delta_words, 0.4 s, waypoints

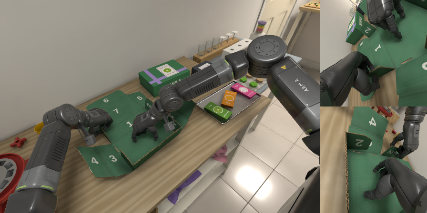R -85 567 394, -1 100 0, -99 -1 -11, 45, tips 16 5 125, 15 86 127, 6 45 63, -10 43 56, -22 41 51. L -256 545 426, -18 97 16, -65 1 -76, 2, tips 17 -30 106, 19 -52 108, 6 -44 74, -10 -40 66, -21 -39 59. Base. Camera 585, -3 70 71, 100 4 0

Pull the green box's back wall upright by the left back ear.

R right 5 down 19 away 2 tipaway 0 open 10t499494499i500508499m500499507r500498506l500498505 L away 1 close 1t502481490i503512491m500499496r500500495l501499496 B500500500
